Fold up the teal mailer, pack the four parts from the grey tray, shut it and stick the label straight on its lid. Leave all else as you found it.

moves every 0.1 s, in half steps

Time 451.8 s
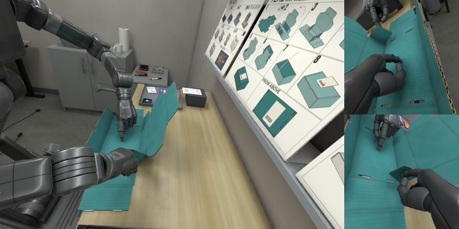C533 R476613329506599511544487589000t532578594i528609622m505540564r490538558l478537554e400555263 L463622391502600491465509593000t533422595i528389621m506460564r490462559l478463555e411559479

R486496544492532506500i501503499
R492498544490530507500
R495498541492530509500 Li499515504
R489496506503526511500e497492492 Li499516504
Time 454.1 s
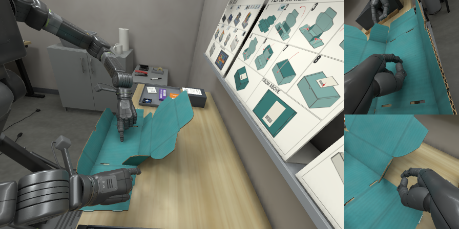C533 R476615322493590543593490535000t532578594i529610621m505540564r490538558l478537554e391554257 L463622390502600491464509593000t533422595i529390621m506460564r490462559l478463555e411559479

Rt498475523i496498502m500499519r500497512l500499502
Rt492447532i494497503m499523551r499506542l501497524 Li498518505
Rt487424522i493496502m499554556r496541560l498517549
Rt486439508m499564538r493565548l493556548
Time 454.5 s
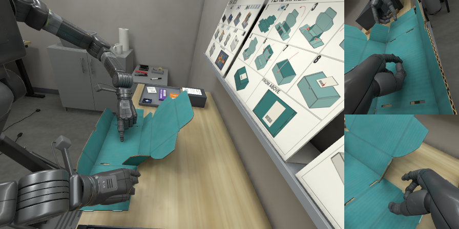C533 R476615322493590543593490535059t523516627i522606624m504573622r486556614l477541594e391554257 L463622390502600491464509593000t533422595i529390621m506460564r490462559l478463555e411559479

Rt490460497m499545511r497561521l491567524
Rt494482496m500521500r502529502l497546500
Rr502513498l501515495
Rr502506499l501508496
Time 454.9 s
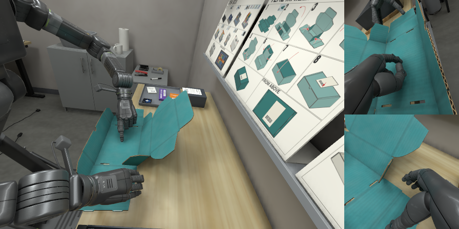C533 R476615322493590543593490535096t515489623i521605624m504606625r487603622l473598606e391554257 L463622390502600491464509593000t533422595i529390621m506460564r490462559l478463555e411559479

Rr501505499
hold
hold
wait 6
R519502523506506503500t500504502i500496502m500495500r500495500l500497502
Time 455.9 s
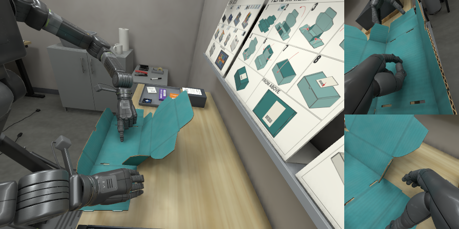C533 R476615322493590543593490535096t515488623i521605624m504606625r488607622l472604603e391554257 L463622390502600491464509593000t533422595i529390621m506460564r490462559l478463555e411559479

R537504545513514504500e531516528 Li499519504
R549504562517516505500
R548504560517516505500
R531504558523514505500i500499500 Li498518504
